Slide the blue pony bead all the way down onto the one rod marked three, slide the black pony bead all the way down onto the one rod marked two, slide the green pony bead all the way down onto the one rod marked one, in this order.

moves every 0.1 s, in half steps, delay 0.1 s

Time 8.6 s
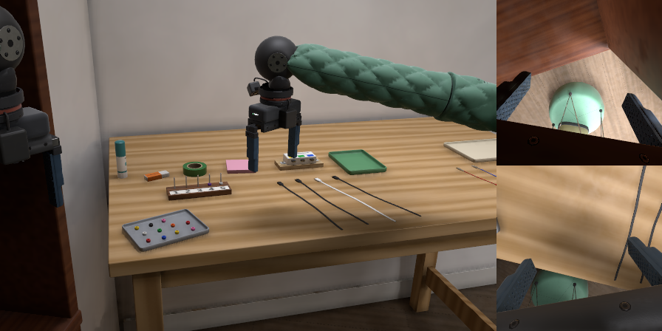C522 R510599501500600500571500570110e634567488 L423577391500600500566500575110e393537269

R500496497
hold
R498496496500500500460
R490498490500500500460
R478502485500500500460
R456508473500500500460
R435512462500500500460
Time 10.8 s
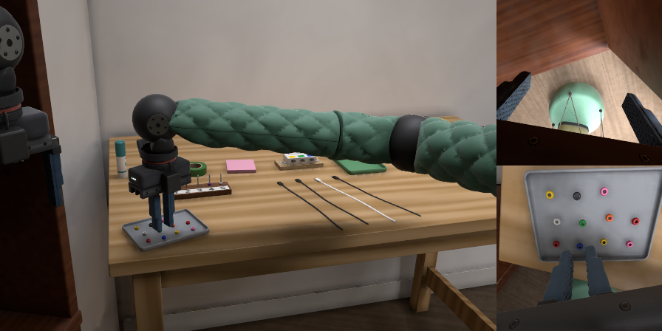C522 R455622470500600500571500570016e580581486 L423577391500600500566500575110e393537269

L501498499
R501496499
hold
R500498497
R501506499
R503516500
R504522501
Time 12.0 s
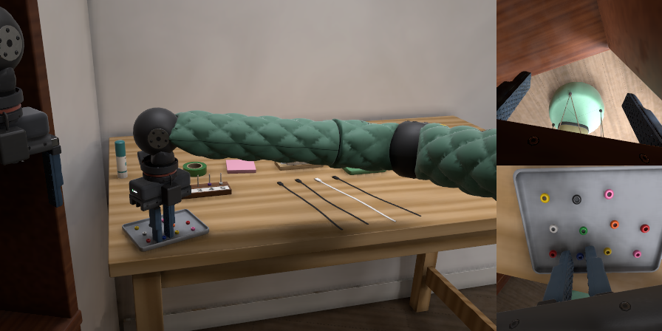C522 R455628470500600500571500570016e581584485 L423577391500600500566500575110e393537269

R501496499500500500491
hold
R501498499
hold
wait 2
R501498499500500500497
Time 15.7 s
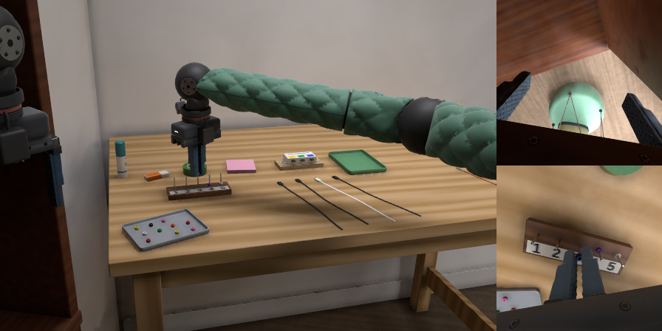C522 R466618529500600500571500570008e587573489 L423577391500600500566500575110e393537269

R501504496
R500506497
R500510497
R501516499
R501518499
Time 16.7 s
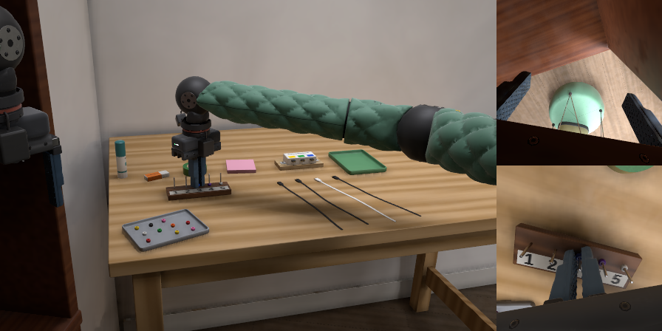C522 R466625529500600500571500570008e587576488 L423577391500600500566500575110e393537269

hold
R501496499500500500508
hold
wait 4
R500484497
R500468494
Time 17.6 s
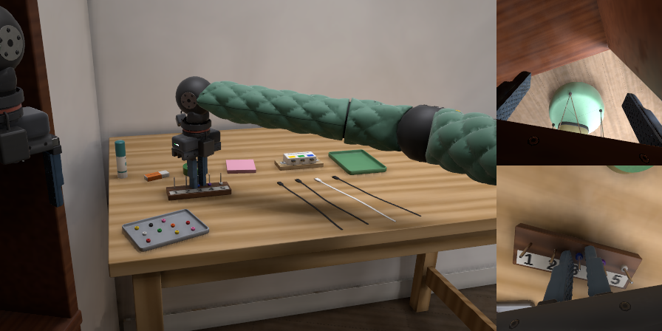C522 R466625529500600500571500570016e587576488 L423577391500600500566500575110e393537269

R498446490
R495436482e477474501
R484446458
R472466433
R461486415
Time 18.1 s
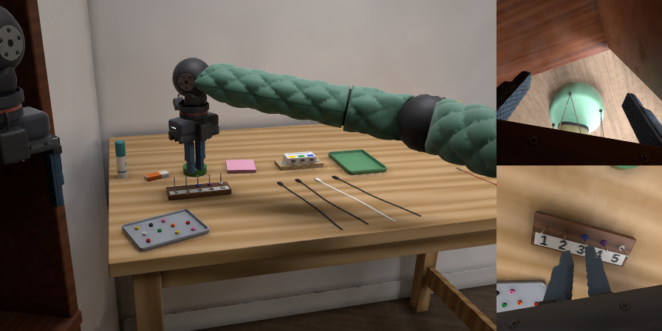C522 R465614525500600500571500570016e586571489 L423577391500600500566500575110e393537269

R458496404
R459500403e459514489
R458500398e451512488
R459502403e450514486
R464510409e451522485
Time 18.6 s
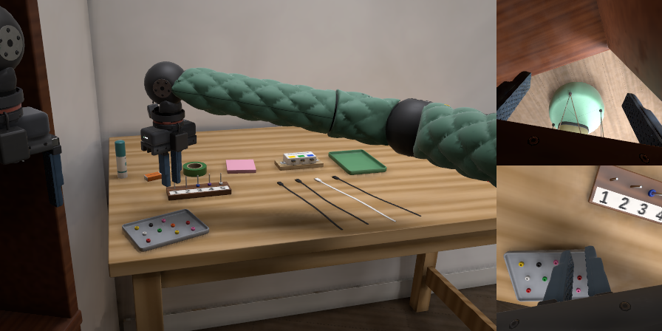C522 R454613500500600500571500570016e579573487 L423577391500600500566500575110e393537269

R470522429e458522486
R481530453
R489530471
R497524483
R500514492
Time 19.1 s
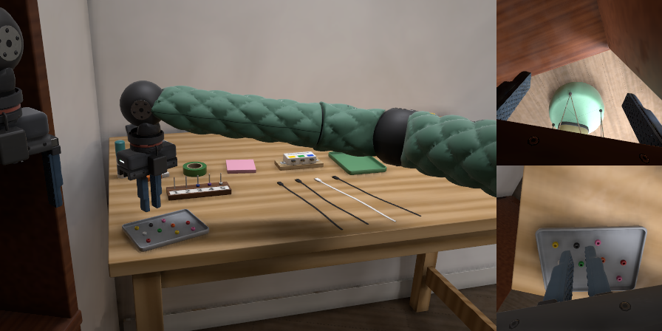C522 R447619484500600500571500570016e573578485 L423577391500600500566500575110e393537269

R500506494
R500502497
hold
hold
hold
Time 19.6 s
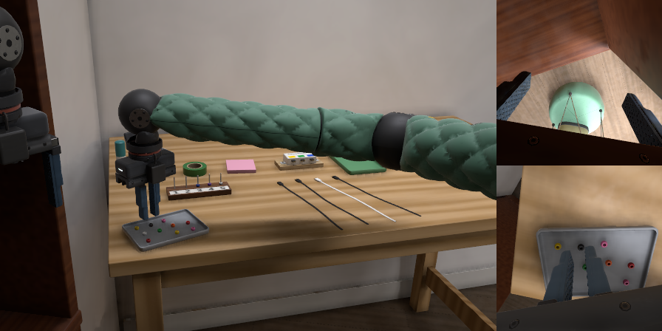C522 R446622483500600500571500570016e572579485 L423577391500600500566500575110e393537269

hold
hold
R503496500
hold
R503496500
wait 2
R503508500
R503518500
R503522500
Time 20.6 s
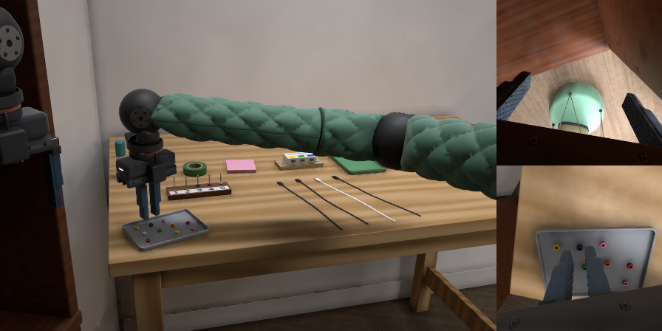C522 R447623483500600500571500570016e573580485 L423577391500600500566500575110e393537269

R501520499
R503514497
R501508499
hold
R501498499
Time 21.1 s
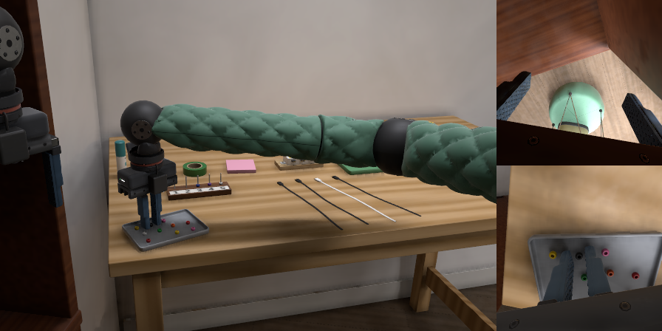C522 R447628483500600500571500570016e573582484 L423577391500600500566500575110e393537269

R501496499500500500491
hold
hold
hold
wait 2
R501484499
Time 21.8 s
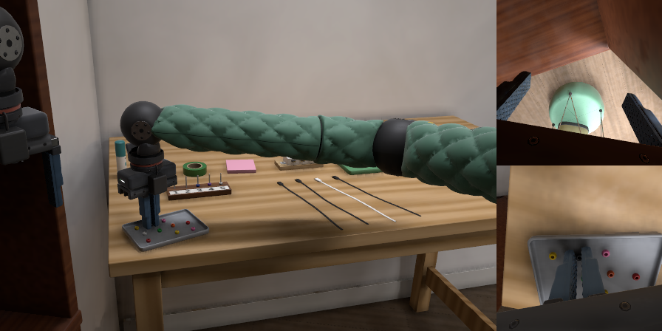C522 R447628483500600500571500570008e573582484 L423577391500600500566500575110e393537269

R503466500
R505442507
R508430518e492470503
R516438547e496472504
R524458574e506476505
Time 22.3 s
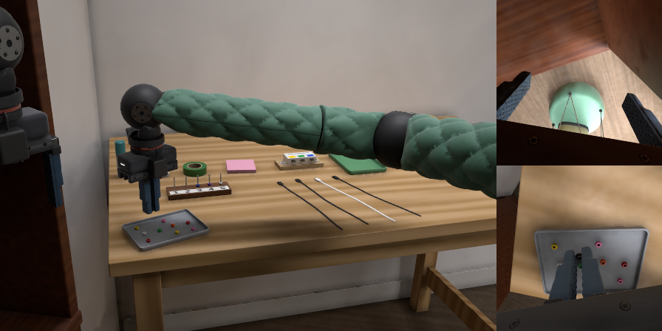C522 R447618485500600500571500570008e573578485 L423577391500600500566500575110e393537269

R529480592
R532488603
R535494603
R532496595
R526500581
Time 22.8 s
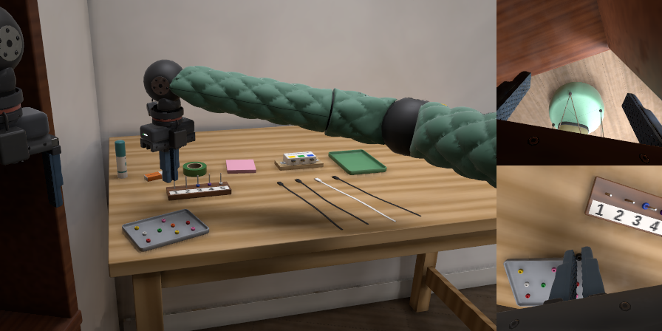C522 R455612510500600499571500570008e579573487 L423577391500600500566500575110e393537269

R521506563e489496498
R516508545
R510508528
R505506515
R503504508
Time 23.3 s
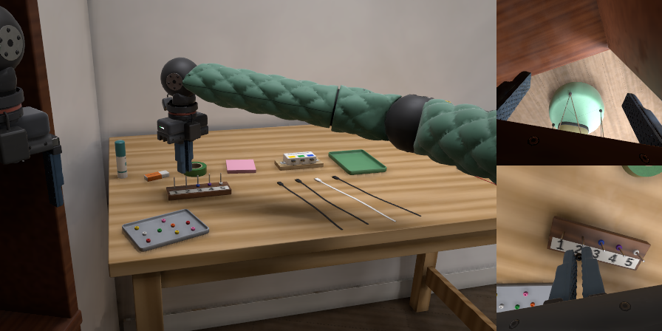C522 R459615526500600500571500570008e580571488 L423577391500600500566500575110e393537269

hold
hold
hold
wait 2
R498496496
hold
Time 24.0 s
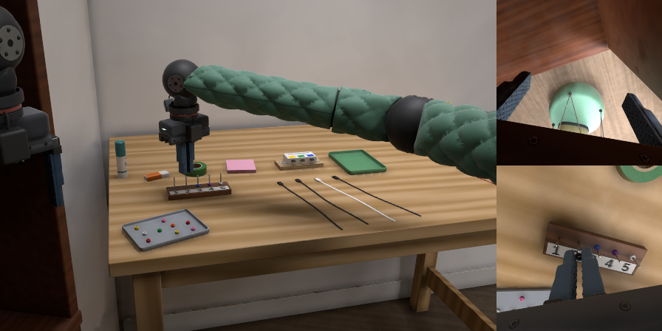C522 R460616527500600500571500570008e580572488 L423577391500600500566500575110e393537269

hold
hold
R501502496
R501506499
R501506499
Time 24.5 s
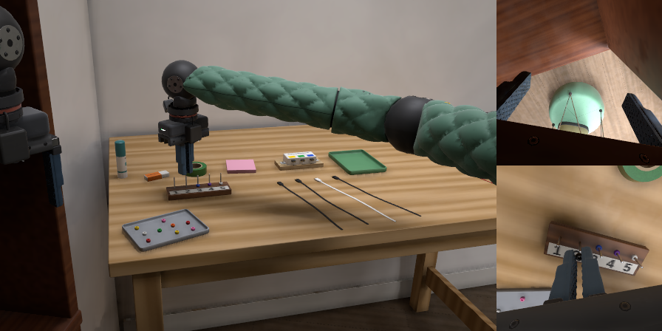C522 R459616527500600500571500570008e580572488 L423577391500600500566500575110e393537269

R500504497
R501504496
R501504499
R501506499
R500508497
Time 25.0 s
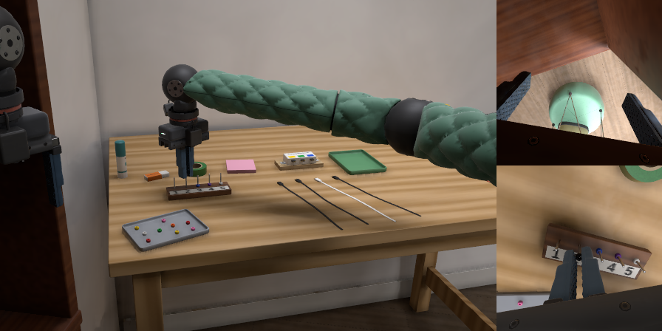C522 R460619527500600500571500570008e580573487 L423577391500600500566500575110e393537269

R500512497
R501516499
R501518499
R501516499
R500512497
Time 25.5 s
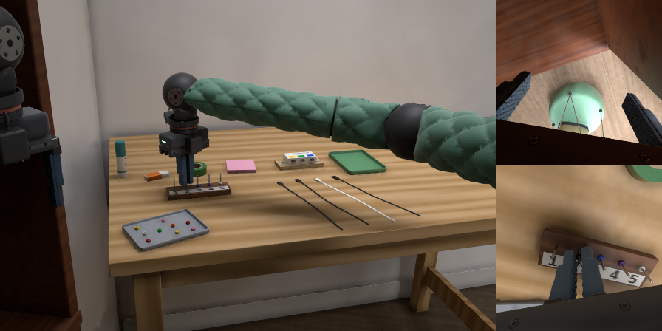C522 R459623527500600500571500570008e580575487 L423577391500600500566500575110e393537269

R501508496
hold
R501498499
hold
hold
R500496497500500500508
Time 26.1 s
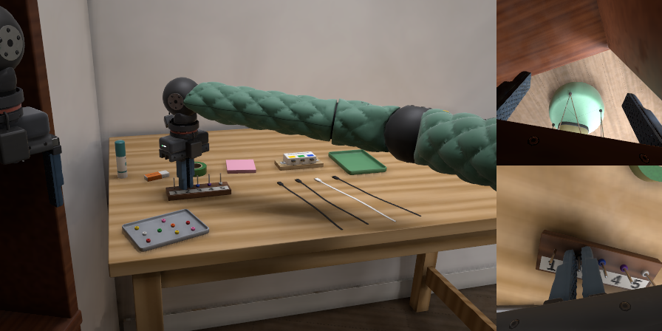C522 R460625527500600500571500570008e580576487 L423577391500600500566500575110e393537269

hold
hold
hold
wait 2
R503484497
R503468497
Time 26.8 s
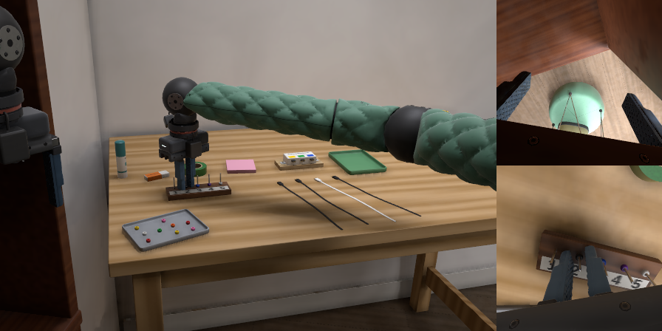C522 R459625527500600500571500570016e580576487 L423577391500600500566500575110e393537269

R500446492e482480499
R496434480e482474499
R494442456
R492466430
R487488409
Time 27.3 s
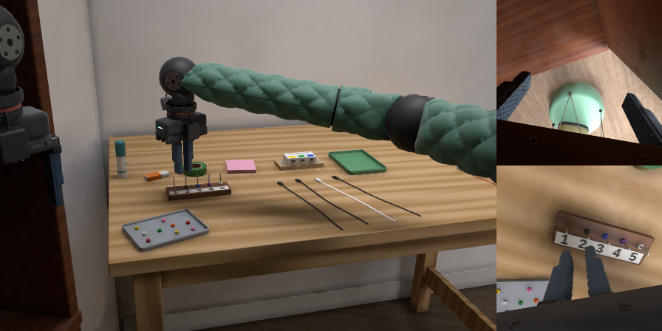C522 R459613521500600500571500570016e581571488 L423577391500600500566500575110e393537269

R485496396
R483500392e481516494
R483500392e477516492
R485502396e473518491
R486510400e471522490
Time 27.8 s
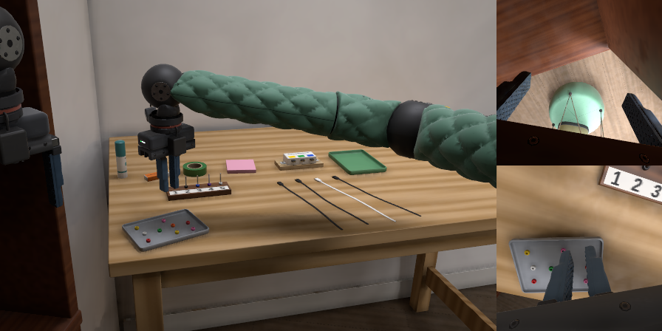C522 R454613493500600500571500570016e580574487 L423577391500600500566500575110e393537269

R489522424e474524490
R492530449e478522491
R497530468
R499524480
R501514490
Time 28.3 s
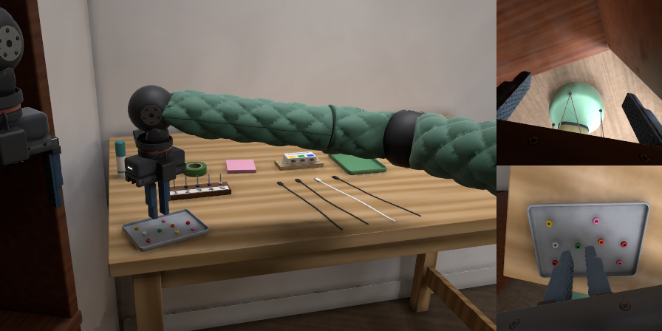C522 R452620478500600500571500570016e578579486 L423577391500600500566500575110e393537269

R501508496
hold
hold
R501498499
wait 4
R503496500
hold
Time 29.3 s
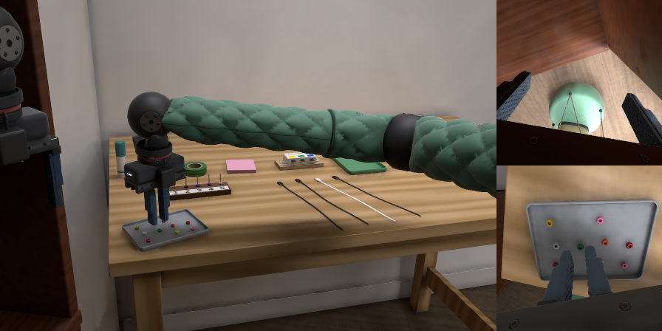C522 R452622477500600500571500570016e578580486 L423577391500600500566500575110e393537269

hold
R501498499
hold
R501502499
R501512499
R503520500
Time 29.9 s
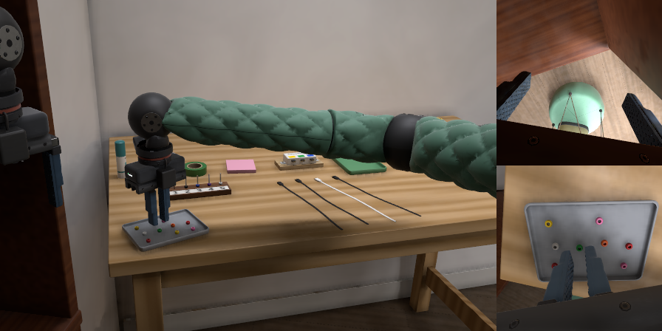C522 R452623477500600500571500570016e578580486 L423577391500600500566500575110e393537269

R503522500
R501516499
R501510499
hold
hold
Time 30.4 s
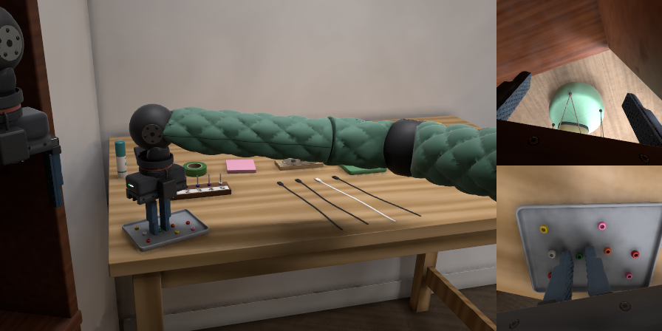C522 R452628477500600500571500570016e578583485 L423577391500600500566500575110e393537269

R501498499500500500491
hold
hold
hold
hold
R501498499501500501497
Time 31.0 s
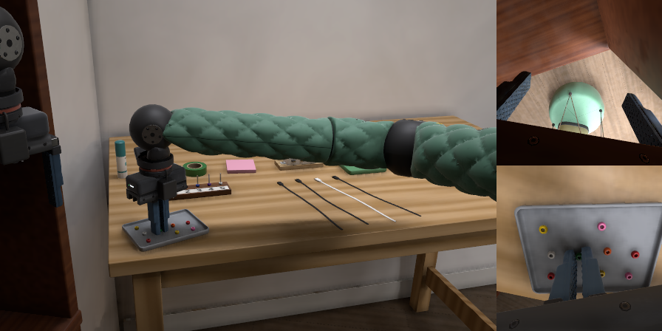C522 R452628477500600500571500570008e578583485 L423577391500600500566500575110e393537269

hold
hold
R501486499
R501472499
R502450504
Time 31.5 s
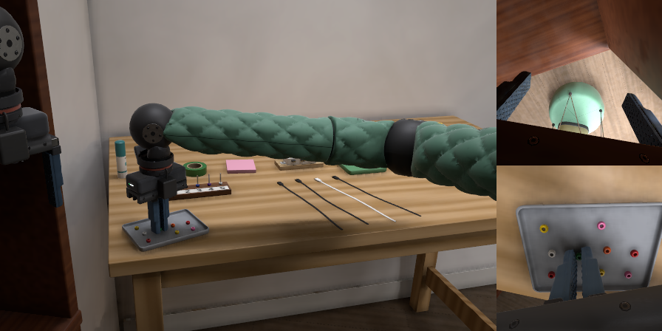C522 R452627477500600500571500570008e578583485 L423577391500600500566500575110e393537269

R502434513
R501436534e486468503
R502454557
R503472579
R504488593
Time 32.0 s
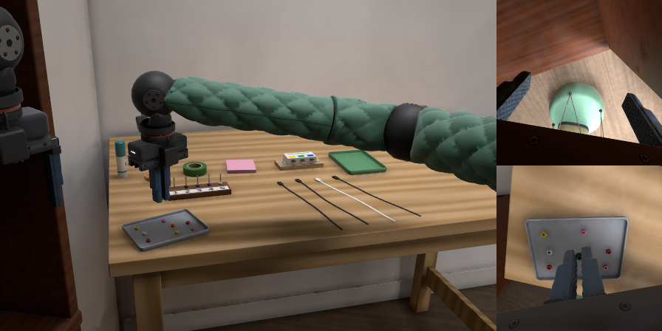C522 R452613487500600500571500570008e578576487 L423577391500600500566500575110e393537269

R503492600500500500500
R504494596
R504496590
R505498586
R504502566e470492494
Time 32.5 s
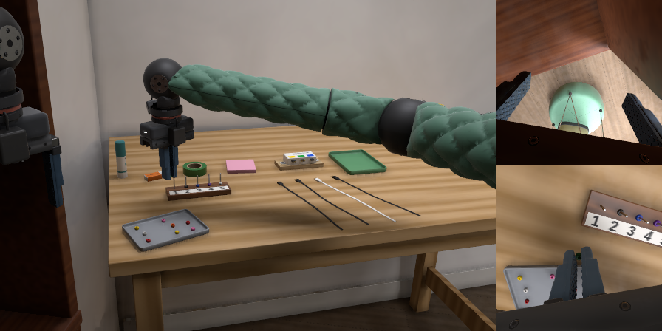C522 R453612513500600499571500570008e577573487 L423577391500600500566500575110e393537269

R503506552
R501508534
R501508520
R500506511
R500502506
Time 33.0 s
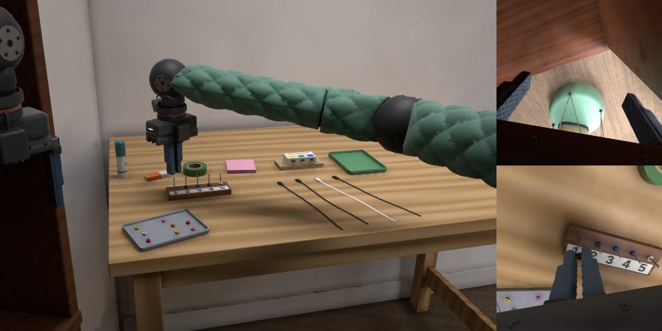C522 R453615525500600500571500570008e574571486 L423577391500600500566500575110e393537269

hold
R501496499
R501496499
hold
R501498499
R500502497
R498506496
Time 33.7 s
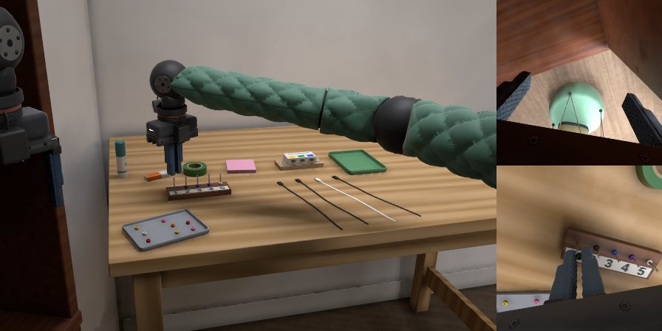C522 R453616525500600500571500570008e574572486 L423577391500600500566500575110e393537269

R498506496
R501506499
R501504499
R501504499
R501506499
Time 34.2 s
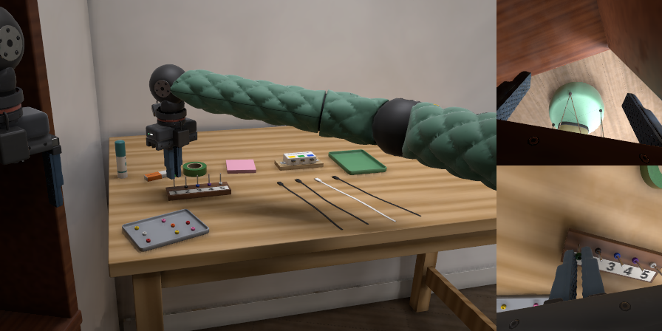C522 R453618525500600500571500570008e574573486 L423577391500600500566500575110e393537269

R501510499
R500512497
R501516496
R503518497
R501516499
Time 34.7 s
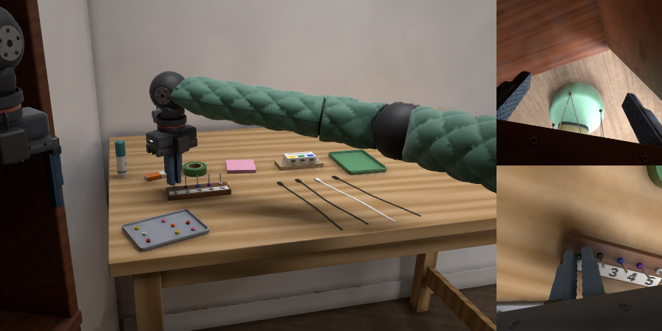C522 R453622525500600500571500570008e574575486 L423577391500600500566500575110e393537269

R501512499
R501508499
hold
hold
R500498497500500500508
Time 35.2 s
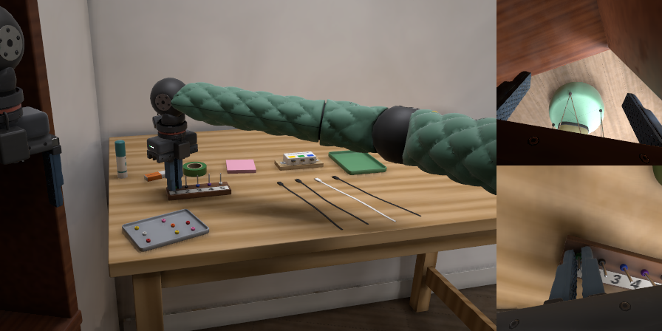C522 R453625525500600500571500570008e574576485 L423577391500600500566500575110e393537269

hold
hold
hold
R501494499
R501484499
R503472497
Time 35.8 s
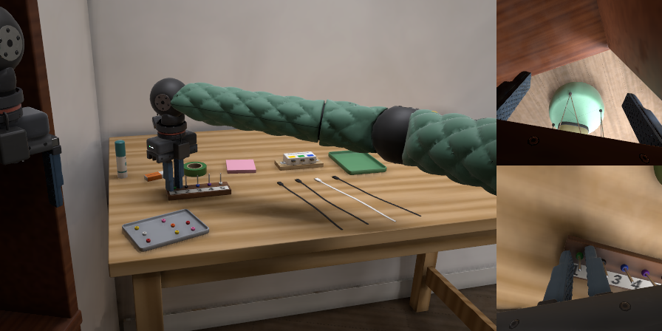C522 R453625525500600500571500570016e574576485 L423577391500600500566500575110e393537269

R503450497e479478499
R501430499500500500540
R499418499500500500540
R500420497500500500540
R500432497500500500527
